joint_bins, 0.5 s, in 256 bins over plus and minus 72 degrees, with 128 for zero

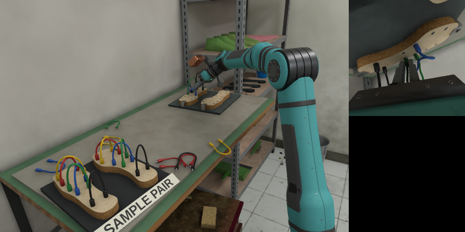R joints 44 17 86 49 61 -62, 770 -472 68, 70 24 -67, -11 96 24, 11. Camera 47 670 490, 56 -73 -39, -81 -58 -6

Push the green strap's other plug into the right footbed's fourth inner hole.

127 127 127 123 128 130 0
